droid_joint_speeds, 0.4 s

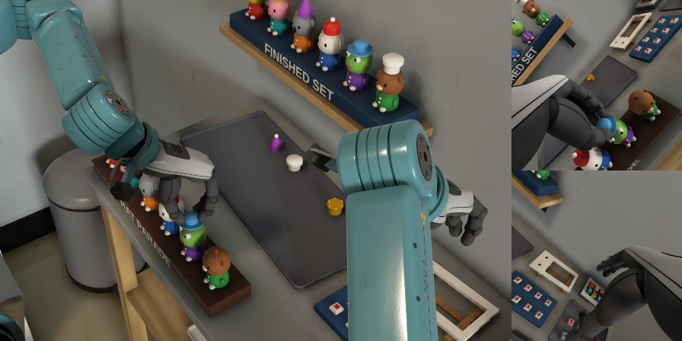R joints 95 54 -58 108 65 -91 46, 570 -274 250, 0 0 -100, 100 0 0, 96, tips 15 -12 123, 21 106 124, 4 106 125. L joints 107 28 -100 130 52 -84 96, 450 51 115, 0 0 -100, -99 17 0, 14, tips 16 -31 124, 24 -60 125, 6 -60 125. Torso joints 215. Base. Camera 120 -591 832, 43 61 -66, 82 -57 0

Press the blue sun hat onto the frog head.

[0.00, -0.01, 0.00, -0.02, 0.00, 0.00, -0.01, 0.00, 0.000, 0.000, 0.000, 0.000, 0.000, 0.000, 0.000, 0.000, 0.000, -0.09, -0.01, -0.06, -0.03, -0.12, 0.03, 0.02, 1.00, 0.000, 0.000, 0.000, 0.000, 0.000, 0.000, 0.000, 0.000, 0.000, 0.000, 0.000, 0.000, 0.000]
